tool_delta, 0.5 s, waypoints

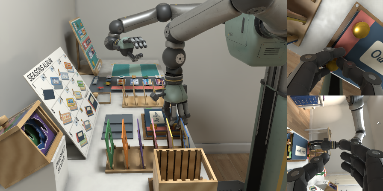R -13 242 1219, 62 1 -78, 1 -100 0, 20, tips 0 -20 145, 23 18 146, 0 18 147, -23 18 147. L 108 427 867, 4 100 -5, -53 6 85, 12, tips 0 11 142, 23 8 139, 0 -19 146, -23 -15 147. Base. Camera 471, 0 35 94, 100 -1 0

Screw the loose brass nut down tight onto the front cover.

R500500500500500500501t500500500i500501500m500500500r500500500 L499501501500502515488t500477487i500501499m500520492r500520491 B500500500
